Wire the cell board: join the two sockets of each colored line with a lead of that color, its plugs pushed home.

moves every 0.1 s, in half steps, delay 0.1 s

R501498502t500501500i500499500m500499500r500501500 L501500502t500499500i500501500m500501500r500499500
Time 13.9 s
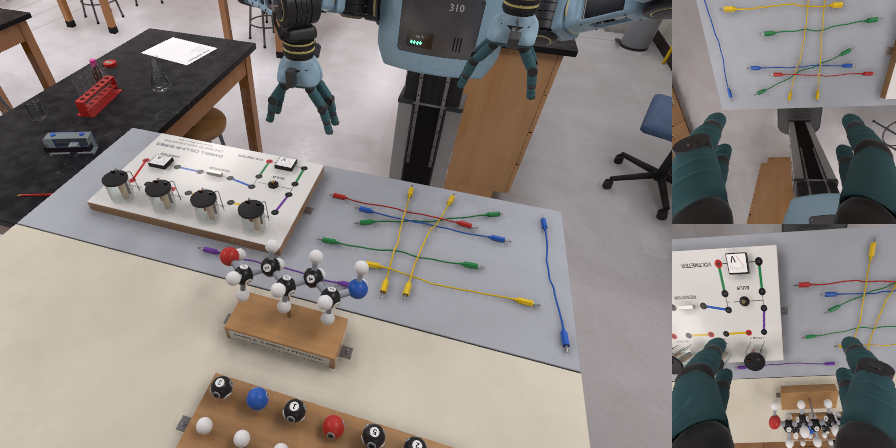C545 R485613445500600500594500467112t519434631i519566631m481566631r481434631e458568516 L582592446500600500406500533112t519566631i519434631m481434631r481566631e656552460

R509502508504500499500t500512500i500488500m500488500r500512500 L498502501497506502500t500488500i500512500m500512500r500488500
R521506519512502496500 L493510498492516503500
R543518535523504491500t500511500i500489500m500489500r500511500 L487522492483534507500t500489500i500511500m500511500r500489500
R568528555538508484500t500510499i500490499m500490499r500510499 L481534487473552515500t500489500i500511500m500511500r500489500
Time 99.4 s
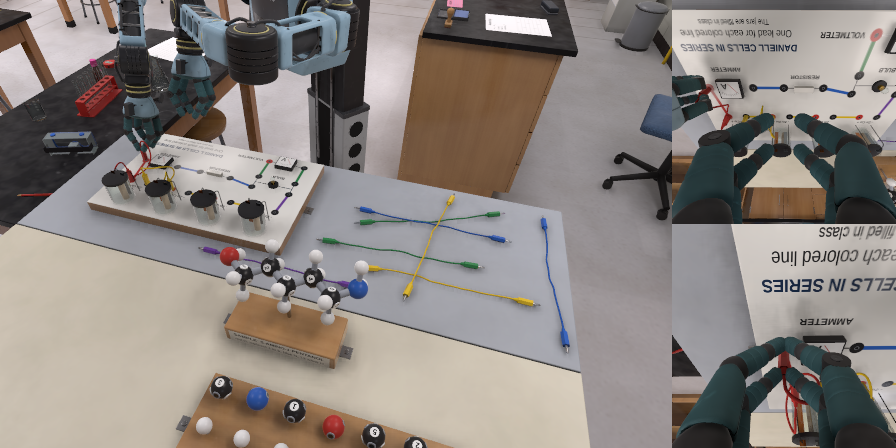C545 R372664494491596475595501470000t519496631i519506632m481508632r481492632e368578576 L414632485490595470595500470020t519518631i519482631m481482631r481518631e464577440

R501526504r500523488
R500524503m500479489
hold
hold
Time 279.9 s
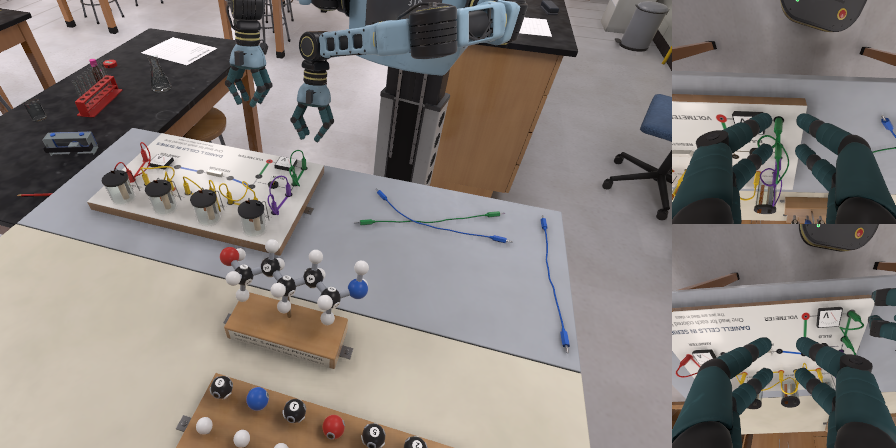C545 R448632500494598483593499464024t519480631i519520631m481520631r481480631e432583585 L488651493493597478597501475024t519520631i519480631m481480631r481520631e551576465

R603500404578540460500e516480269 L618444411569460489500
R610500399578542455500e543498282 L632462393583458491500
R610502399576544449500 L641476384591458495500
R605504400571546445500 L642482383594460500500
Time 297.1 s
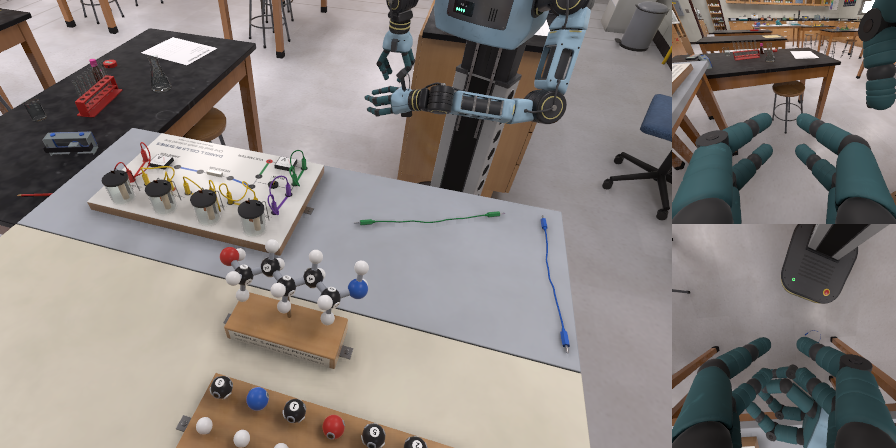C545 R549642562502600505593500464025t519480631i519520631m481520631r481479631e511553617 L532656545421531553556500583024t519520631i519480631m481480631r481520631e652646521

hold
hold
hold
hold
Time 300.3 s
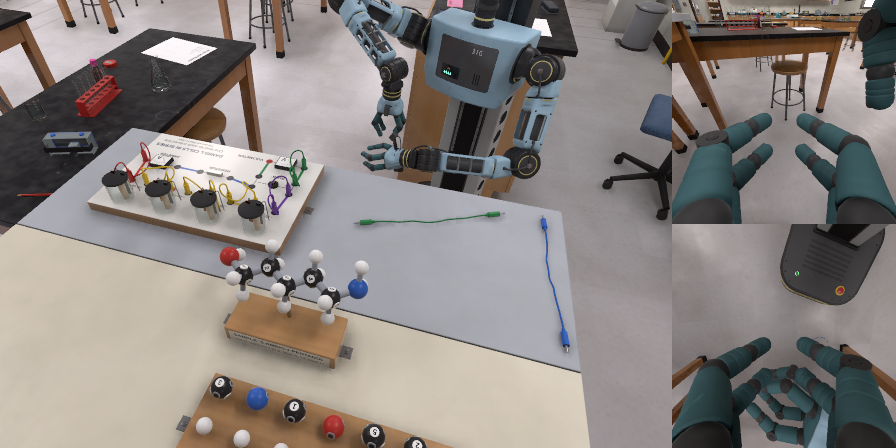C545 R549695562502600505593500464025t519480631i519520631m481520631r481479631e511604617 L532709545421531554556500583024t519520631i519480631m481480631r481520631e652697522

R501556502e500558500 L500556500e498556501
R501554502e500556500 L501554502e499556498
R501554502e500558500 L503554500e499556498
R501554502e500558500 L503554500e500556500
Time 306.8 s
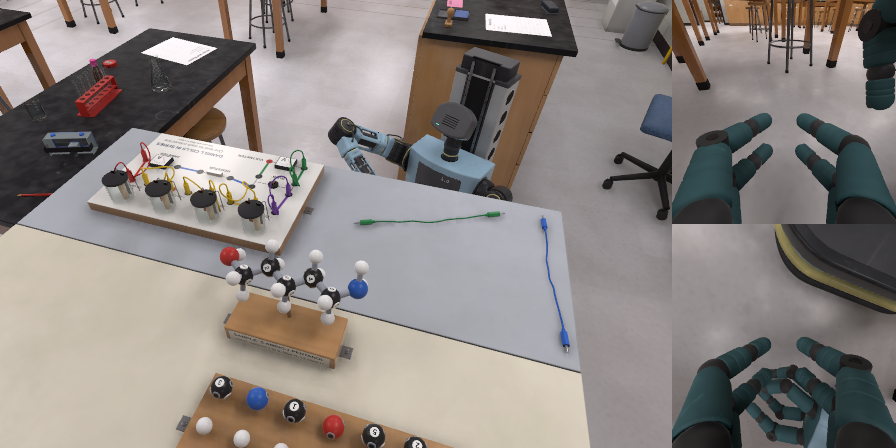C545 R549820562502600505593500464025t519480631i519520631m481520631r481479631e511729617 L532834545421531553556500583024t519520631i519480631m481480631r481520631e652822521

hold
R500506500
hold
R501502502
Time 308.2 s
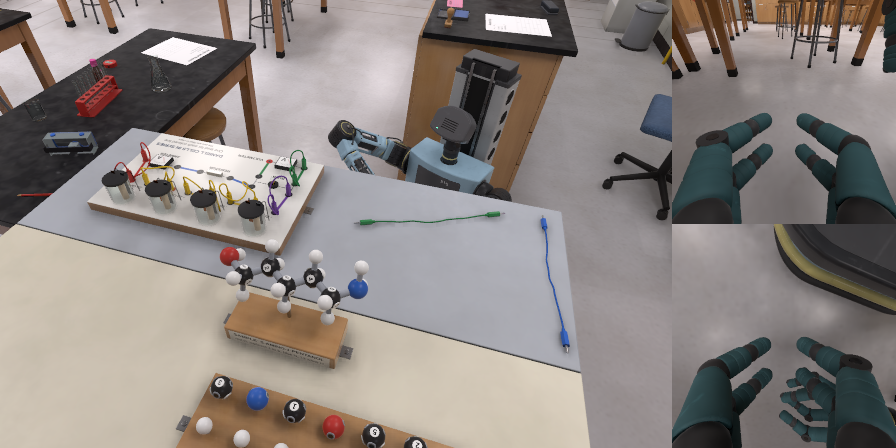C545 R549822562502600505593500464025t519480631i519520631m481520631r481479631e511733617 L542840531412531536538500592024t519520631i519480631m481480631r481520631e666826521

L577536396498452501500
L576538394498454501500
L576542397500454500500
L572548399500456500500e554492530
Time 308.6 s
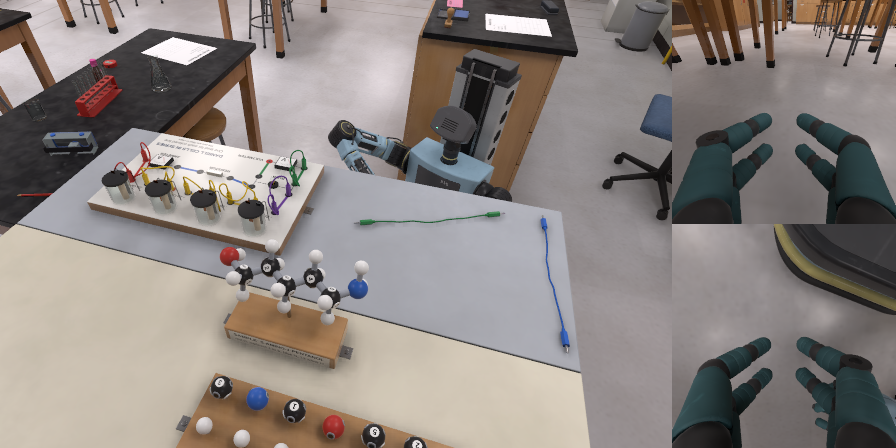C545 R549822562502600505593500464025t519480631i519520631m481520631r481479631e511733617 L554846514406531513514500599024t519520631i519480631m481480631r481520631e680824525

L569556405500456500500
L567564409500458500500
L567570409500458500500
L565572410500460500500
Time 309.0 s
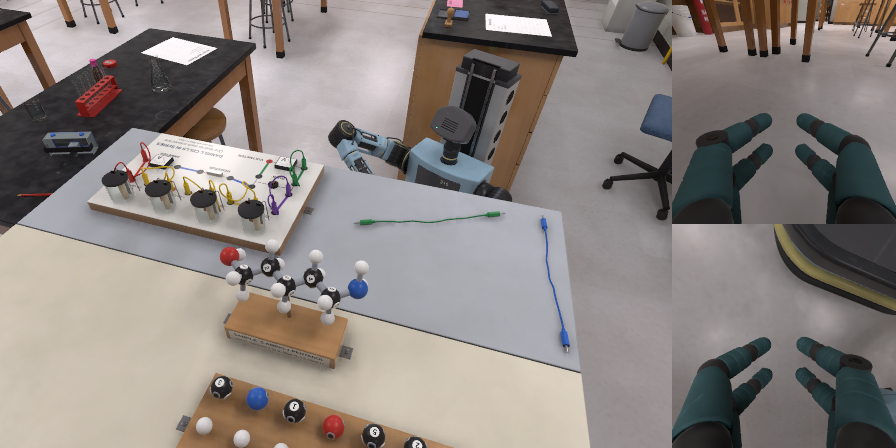C545 R549822562502600505593500464025t519480631i519520631m481520631r481479631e511733617 L565854498405531491491500600024t519520631i519480631m481480631r481520631e688823529

L560574416500462500500
L554576425500466500500
L543576441500472500500
L532574456499480498500
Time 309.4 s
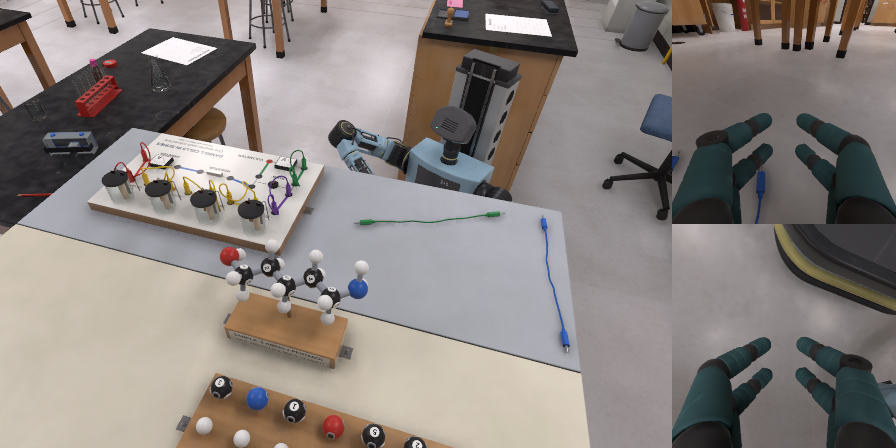C545 R549822562502600505593500464025t519480631i519520631m481520631r481479631e511733617 L575865485409531472471499596024t519520631i519480631m481480631r481520631e691820525

L521562475
L511546487
L504528495
L502514499500500500500
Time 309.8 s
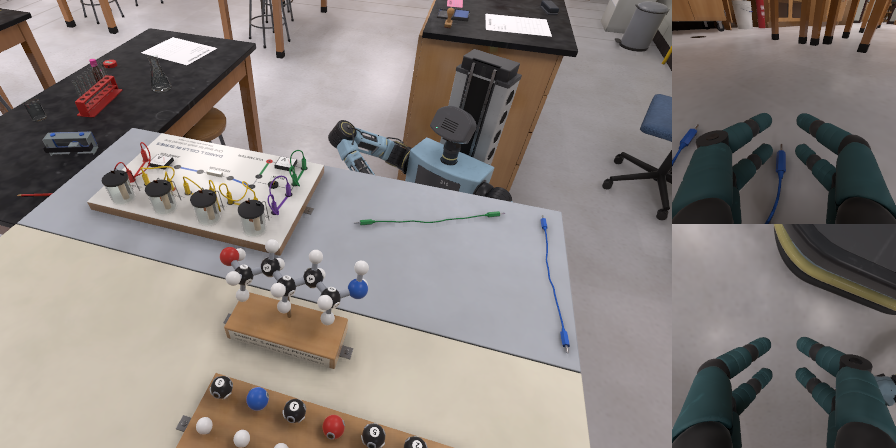C545 R549822562502600505593500464025t519480631i519520631m481520631r481479631e511733617 L579876479412531465463500593024t519520631i519480631m481480631r481520631e689817518

hold
hold
hold
hold
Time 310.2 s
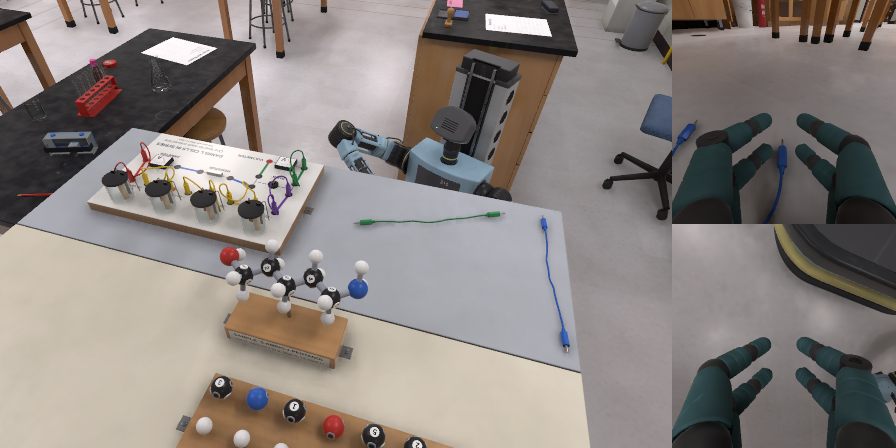C545 R549822562502600505593500464025t519480631i519520631m481520631r481479631e511733617 L579877479412531465463500593024t519520631i519480631m481480631r481520631e688817517

hold
hold
L499498498
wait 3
L500508500t500495500i500505500m500505500r500495500
L503516500
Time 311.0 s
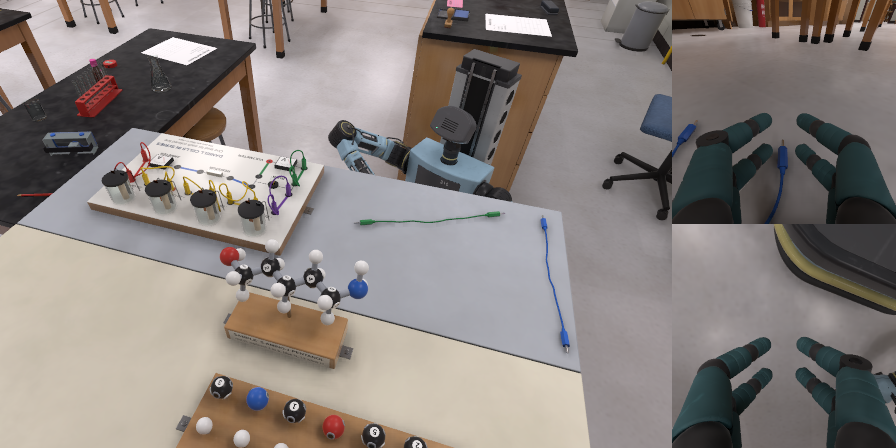C545 R549822562502600505593500464025t519480631i519520631m481520631r481479631e511733617 L579877479412531465463500593024t519520631i519480631m481480631r481520631e688817516

L507528502500498500500r500495500
L510538503t500497499i500504499m500504499r500496499
L507542502t500493497i500510496m500510496r500490496
L506538501t500499500i500501500m500501500r500499500
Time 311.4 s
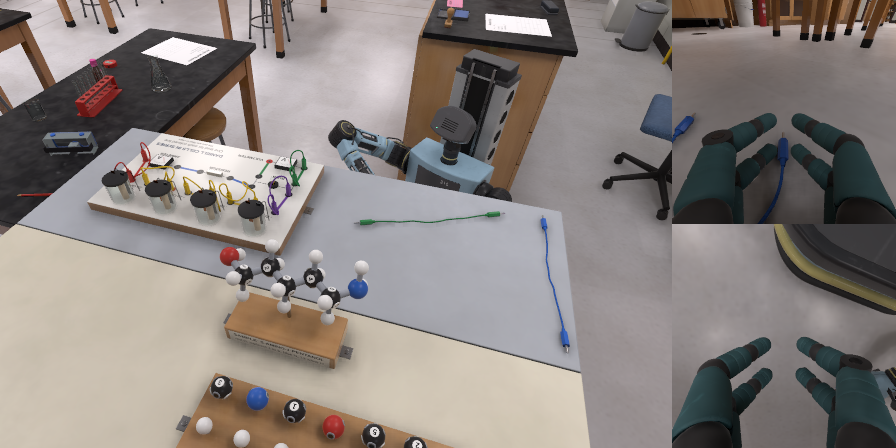C545 R549822562502600505593500464025t519480631i519520631m481520631r481479631e511733617 L580882479412531464462500592013t519514631i519486631m481486631r481515631e686817516

L503530500t500501501
L502520499i500496502m500496502
L500512500
hold
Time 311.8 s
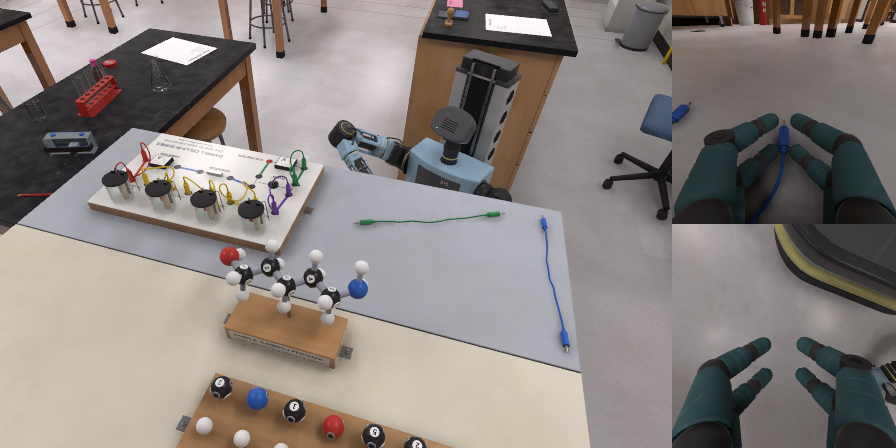C545 R549822562502600505593500464025t519480631i519520631m481520631r481479631e511733617 L580887479412531464462500592011t519514631i519487631m481487631r481514631e683818515

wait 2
Lt500495500i500505500m500504500r500496500
hold
Lt500495500i500505500
Lt500495500i500505500m500505500r500495500
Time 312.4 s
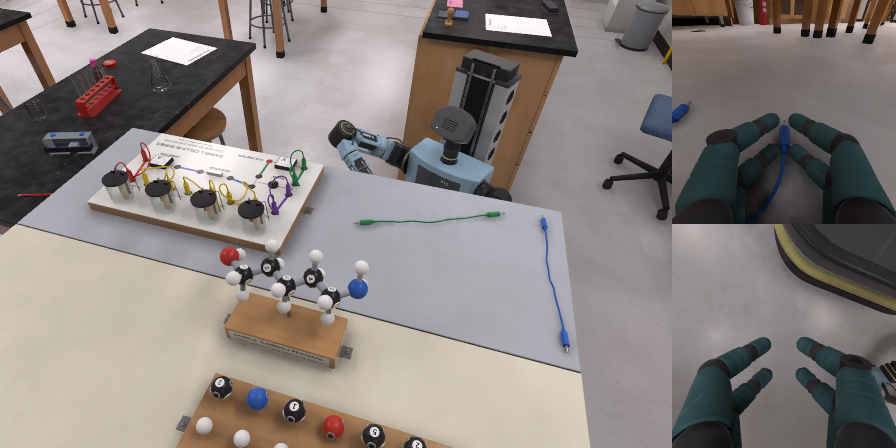C545 R549822562502600505593500464025t519480631i519520631m481520631r481479631e511733617 L580887479412531464462500592006t519511631i519489631m481487631r481513631e682818515

Lt500495500i500505500m500505500r500495500
Li500505500m500506500r500495500
Lt500497500m500507500r500494500
L498502501500500500500t500498499i500503498m500505498r500496498
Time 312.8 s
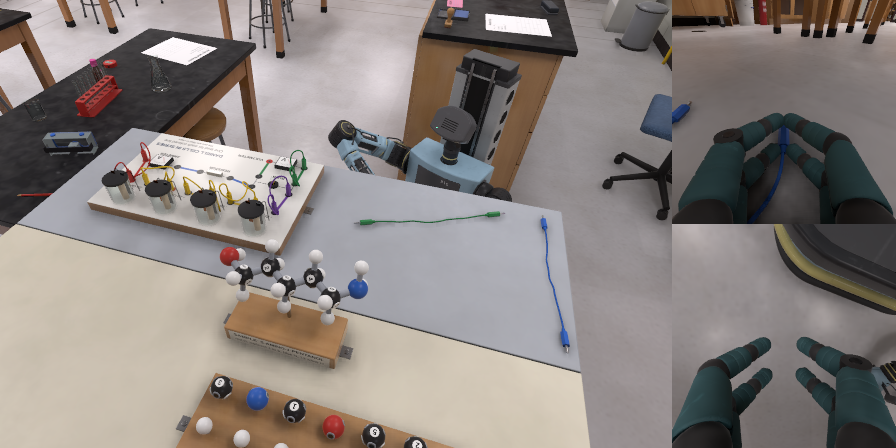C545 R549822562502600505593500464025t519480631i519520631m481520631r481479631e511733617 L580887479412531464462500592000t519506632i519493632m481489633r481510632e683818515

Lt500496498i500506497m500507497r500494497
Lm500507496
Lr500494497
Lt500494497i500509496m500510495r500491496
Lt500493497i500512495m500513495r500489495
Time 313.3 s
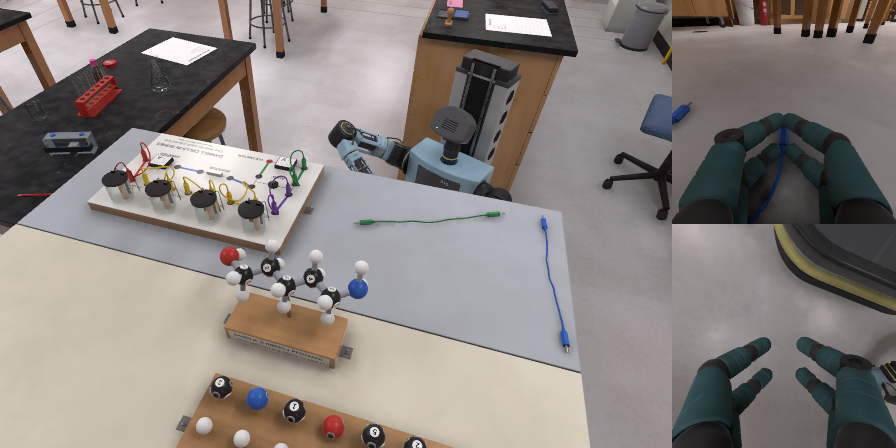C545 R549822562502600505593500464025t519480631i519520631m481520631r481479631e511733617 L580887479412531463462500592000t519506631i519493631m481489632r481509631e682819515

Lt500492496i500513494m500514494r500488494
L500496503t500491496i500514493m500515493r500487494
L500486503i500515492m500517492r500486493
L498468504t500490495i500516492m500518492r500485493
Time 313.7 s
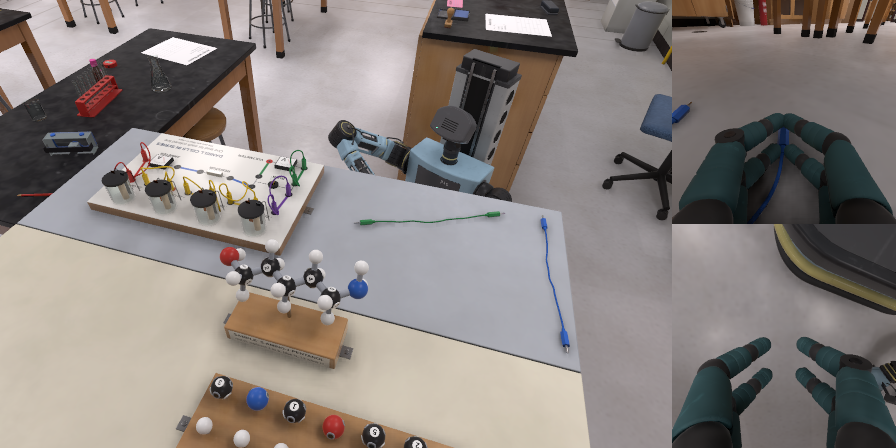C545 R549822562502600505593500464025t519480631i519520631m481520631r481479631e511733617 L580887479412531464462500592000t519505631i519494631m481490631r481508631e682819515

L496448505500502497500t500489495i500517491m500518491r500484492
L494428512501506494500t500488494i500518490m500519490r500482491
L484408522502512493500i500519490m500520490r500481491
L481396529502514493500i500520489r500481490
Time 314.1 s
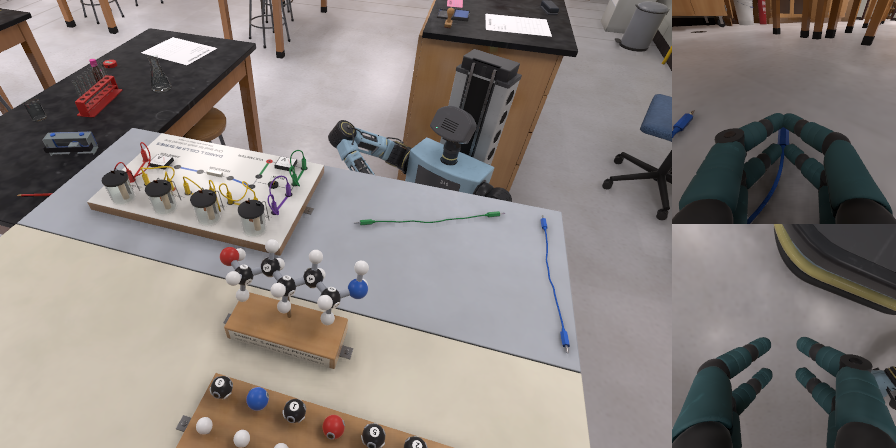C545 R549822562502600505593500464025t519480631i519520631m481520631r481479631e511733617 L580881480412532464462500593000t519505631i519494631m481491631r481508631e687818517

L486394528502516493500
L500396520502512489500
L503394518501512487500
L495390524502514486500
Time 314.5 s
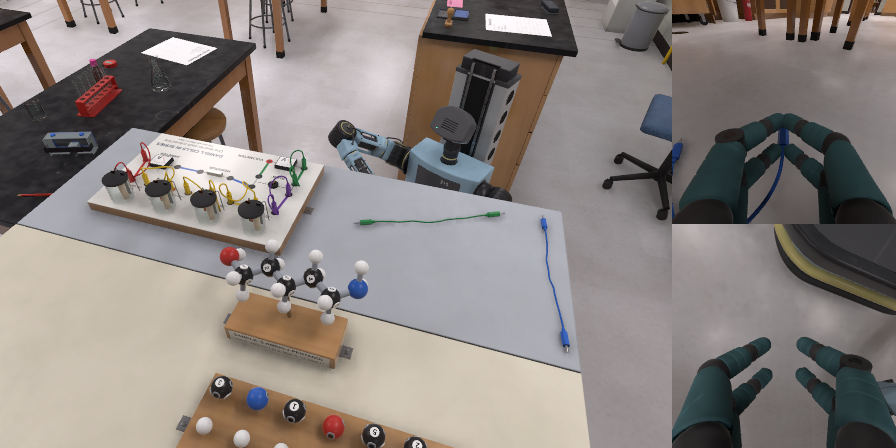C545 R549822562502600505593500464025t519480631i519520631m481520631r481479631e511733617 L576864485411537473471499596000t519505631i519494631m481490631r481507631e689825537

L490384527502516486500
L485380531503520488500
L483378535502522489500e487498462
L482378536502524489500e480496450
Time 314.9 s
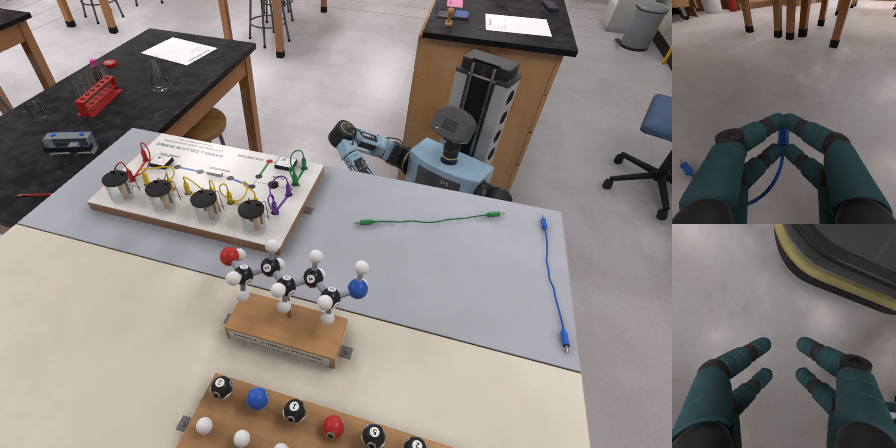C545 R549822562502600505593500464025t519480631i519520631m481520631r481479631e511733617 L575847489412544481479500598000t519505631i519494631m481490631r481507631e689826539

L480376537502524489500
L481376539502524489500
L481376539500526490500
L481376539499526488500e443482413
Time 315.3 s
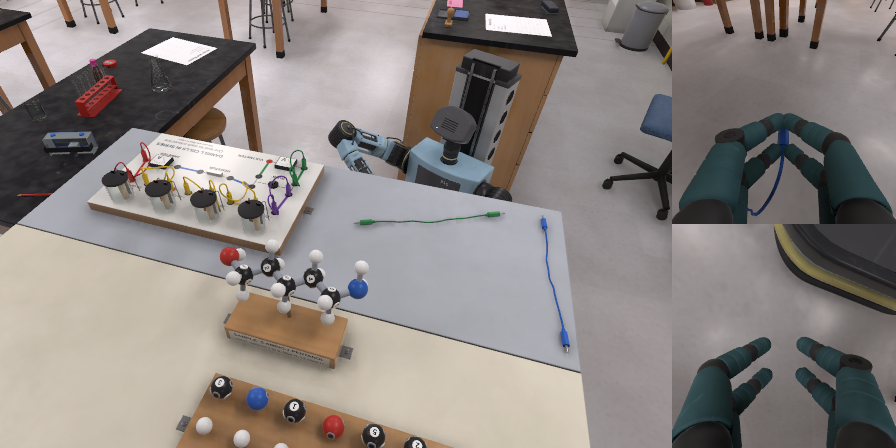C545 R549822562502600505593500464025t519480631i519520631m481520631r481479631e511733617 L572827495413550492491500600000t519505631i519494631m481490631r481507631e685825531

L483376537499526488500e431476409
L483374537499524488500e418470409
L481374539499524488500e410460408
L481374539499524488500e402450411
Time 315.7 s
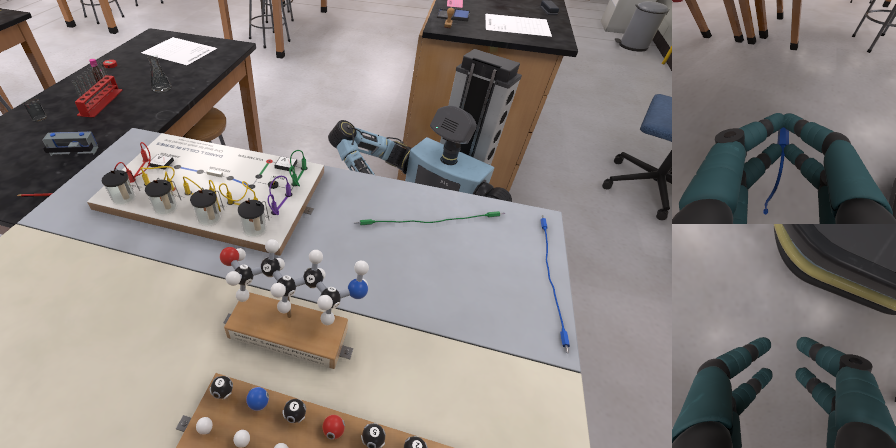C545 R549822562502600505593500464025t519480631i519520631m481520631r481479631e511733617 L569808501417555504505500600000t519505631i519494631m481490631r481507631e675822517

L482376540499526488500e397438417
L484378539499526488500e395430425
L484384536497524490500e398424436
L487400532498520491500e412430451
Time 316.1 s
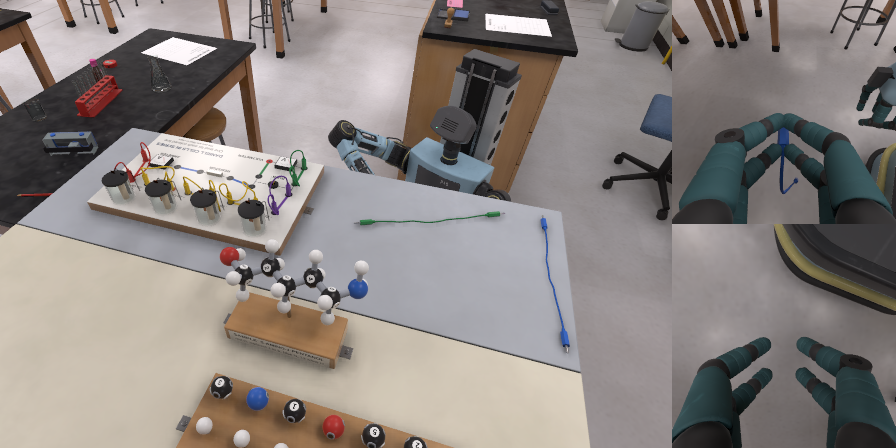C545 R549822562502600505593500464025t519480631i519520631m481520631r481479631e511733617 L566789508422561514518500598000t519505631i519494631m481490631r481507631e659813503

L491422524498516494500e433444467
L495450516
hold
L498488504500502500500
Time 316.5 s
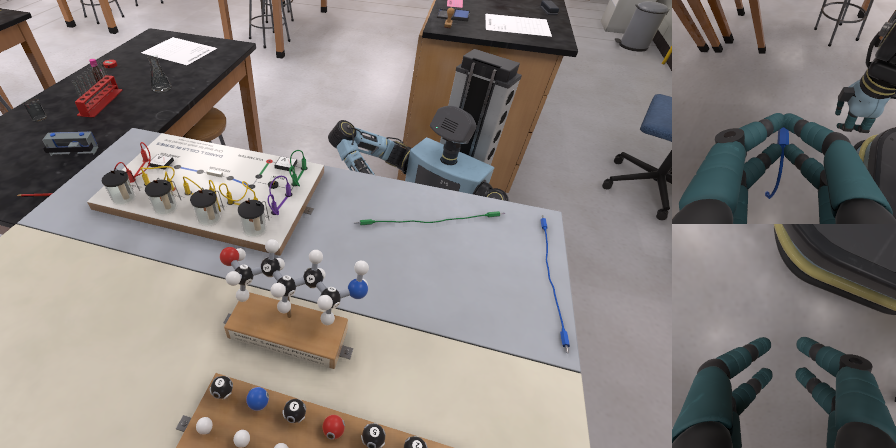C545 R549822562502600505593500464025t519480631i519520631m481520631r481479631e511733617 L565775512426564521527500596000t519505631i519494631m481490631r481507631e647803496

hold
hold
hold
hold
